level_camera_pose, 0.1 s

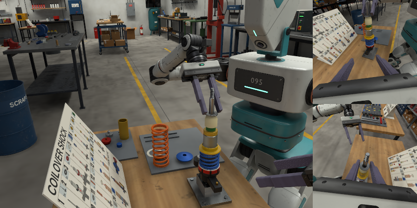R 162 312 721, 15 70 -69, -98 0 -21, 39. L 278 410 522, -55 57 61, 74 0 67, 88. Base. Camera 1357, -2 37 93, 100 4 0
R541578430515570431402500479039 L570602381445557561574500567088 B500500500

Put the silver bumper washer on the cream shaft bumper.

R541578430515571431402500479053 L570603381
